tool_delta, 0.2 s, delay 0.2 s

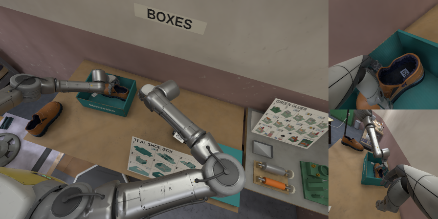R -31 704 398, 0 100 0, -73 0 69, 46, tips 13 19 134, 25 82 136, 6 82 136, -12 82 131. L -295 982 659, -5 99 -16, -31 -17 -94, 94, tips 10 4 134, 25 -105 136, 6 -109 135, -11 -106 132. Base. Camera 1062, 8 89 45, 100 -9 0

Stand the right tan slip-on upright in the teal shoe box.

R500500500t500500500m500500500r500499500 L500502487500500500501t500500500i500500500m500497499r500500500 B500500500
